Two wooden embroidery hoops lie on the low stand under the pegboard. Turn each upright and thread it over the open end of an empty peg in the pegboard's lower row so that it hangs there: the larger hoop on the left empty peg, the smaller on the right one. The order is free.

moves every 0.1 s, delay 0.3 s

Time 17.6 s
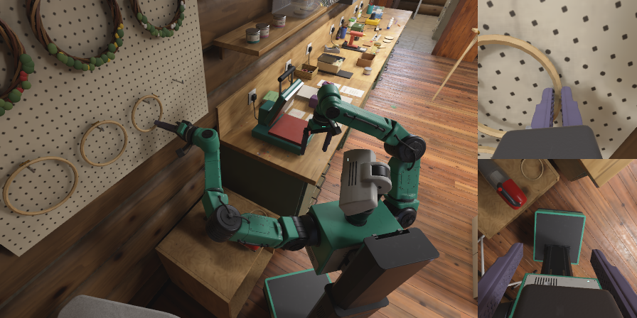C545 R569669424500600500598500520080e632639399 L418648443412504547524589539008e486668346

hold
L502498499
hold
hold
hold
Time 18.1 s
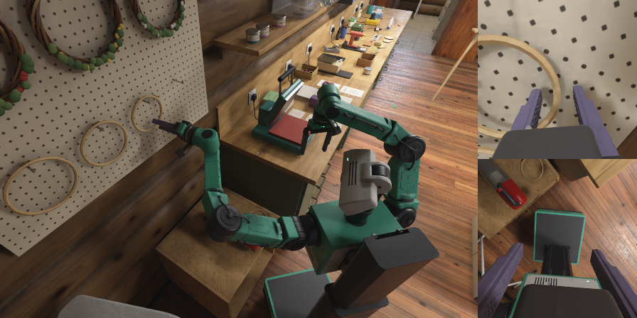C545 R569669424500600500598500520080e632639399 L418648443412504547524589539036e486668346

L509500495
L518503491
L527512490500500499500e497511488
L533522491499501497500
L535533497498502493500
L535542503498503490500
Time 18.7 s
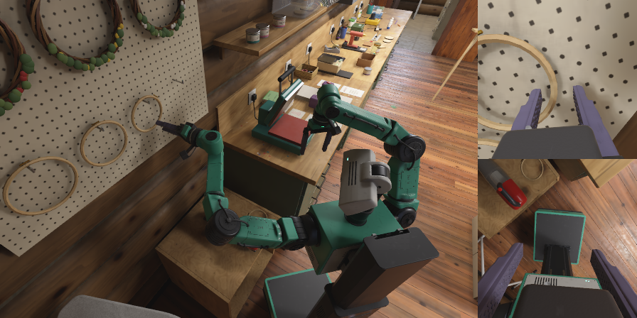C545 R569669424500600500598500520080e632639399 L425651440412504547525589539036e485672343

L534548506498504488500
L532549508497505487500e497512500
L531550509496505487500e498508502
L531549509496505488500
L531549510496505488500
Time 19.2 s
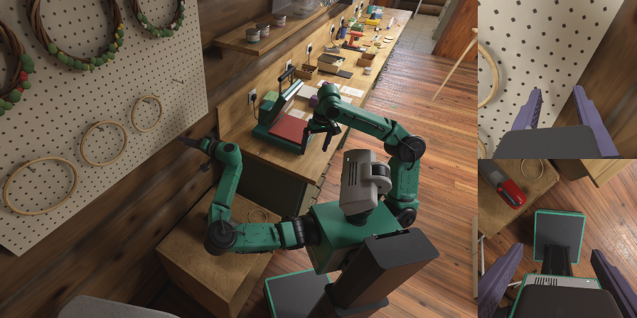C545 R569669424500600500598500520080e632639399 L443673442418521552543584534036e483681340

L531549510495505487500
L530547510495505488500
L530546509495504489500e495541517
L531546509494504489500e498551523
L532546509494504489500
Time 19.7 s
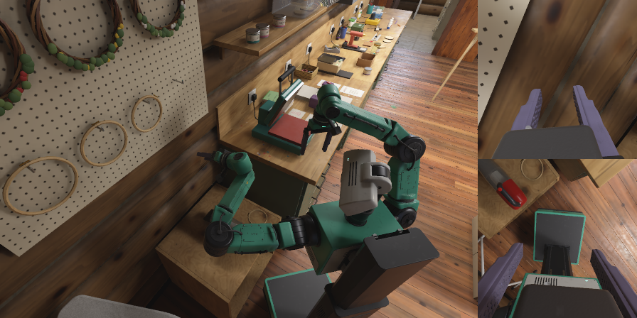C545 R569669424500600500598500520080e632639398 L459700448430543557563574522036e480689345

L534546508493504489500
L535546507492503489500
L535545506492503489500
L535545506492503489500
L535546504491502489500
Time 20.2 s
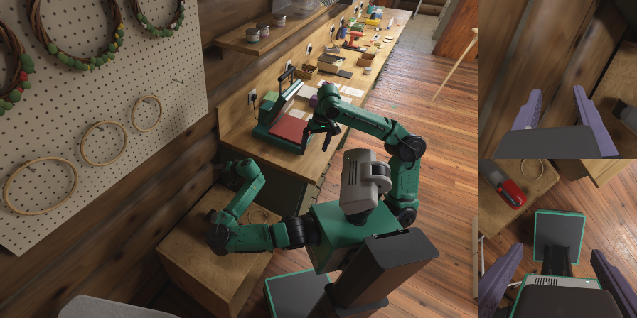C545 R569669424500600500598500520080e632638399 L477726453445563554579561509036e482712356

L536545503490502489500
L537544502490501490500
L538544502490501490500
L538543501490500490500
L538543499490500490500
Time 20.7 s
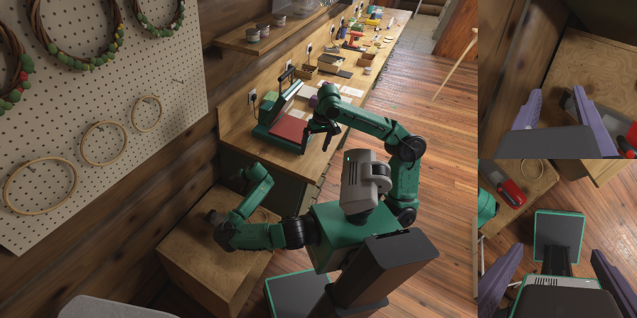C545 R569669424500600500598500520080e632638399 L496752456461581543590544497036e489725366

L537543498489500490500
L537543497489499490500
L537543497490498490500e518514514
L536544496490498490500
L534544496490498491500
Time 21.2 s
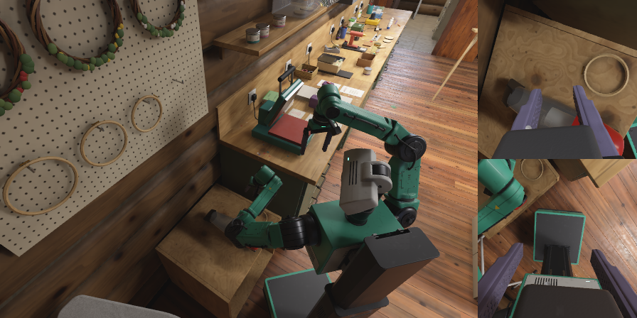C545 R569669424500600500598500520080e632638399 L516777456478594525596525490036e500735375

L533544495491498491500
L529544495492498492500
L525543496493498493500
L519537497495498494500
L514530497497499496500
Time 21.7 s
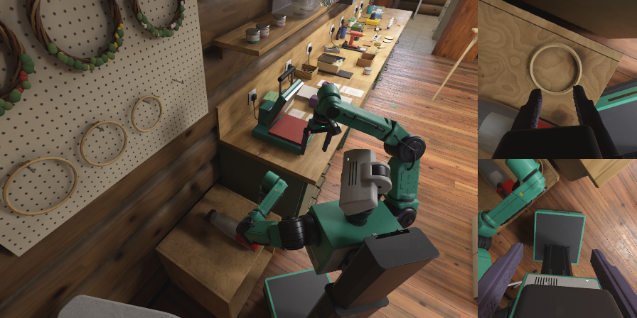C545 R569669424500600500598500520080e632639398 L534802454494600506599507491036e511742381

L509523498
L505517499
L502509499
hold
hold
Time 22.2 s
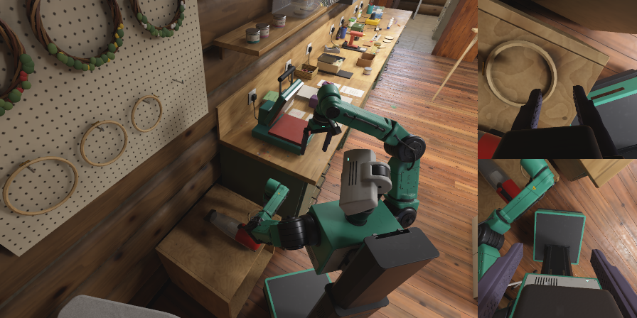C545 R569669424500600500598500520080e632639398 L541818453500600499600500493036e519745383

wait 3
L500499500
hold
L500499500
hold
hold
L500508500
L499517501
L498521502
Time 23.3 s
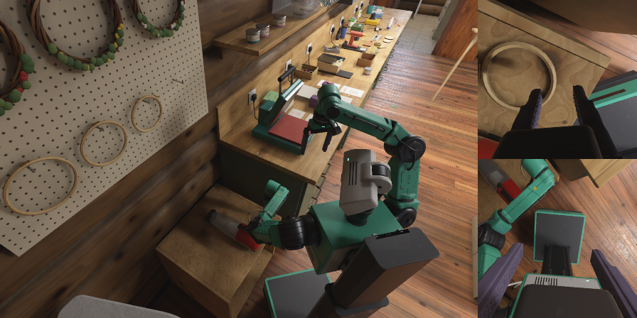C545 R569669424500600500598500520080e632639398 L541819453500600500600500493036e519745383

L499522502
L499520501
L500516501
L500512500
L500508499
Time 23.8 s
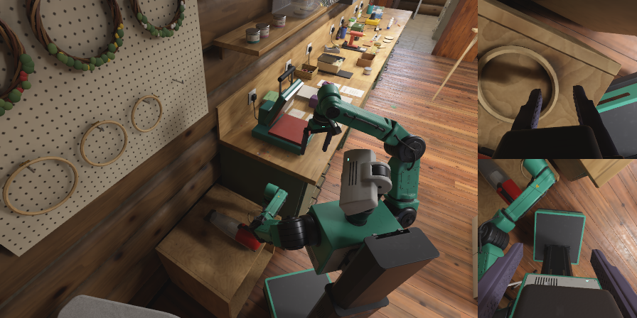C545 R569669424500600500598500520080e632639398 L540829454500600499600500493036e524746386

L501503499
hold
hold
hold
L500499499500500500464
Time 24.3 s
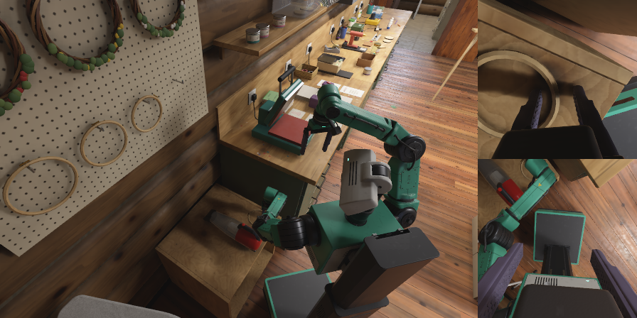C545 R569669424500600500598500520080e632639398 L540834454500600500600500493036e526746387

hold
hold
hold
hold
hold
L500491500
